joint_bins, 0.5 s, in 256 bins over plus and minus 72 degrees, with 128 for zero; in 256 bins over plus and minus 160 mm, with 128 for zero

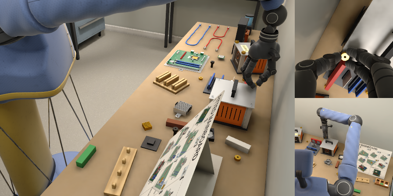R joints 108 19 -117 74 -74 22 -39, 934 -125 138, 1 0 -100, -100 -4 -1, 9, tips 0 -17 177, 15 14 178, -15 14 178. Torso joints 649. Base. Camera 463 -979 662, 4 82 -57, 100 -4 1

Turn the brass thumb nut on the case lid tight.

121 131 142 126 118 118 220 0 128 128 128 128 129 128 128 128 128 128 128 128 128
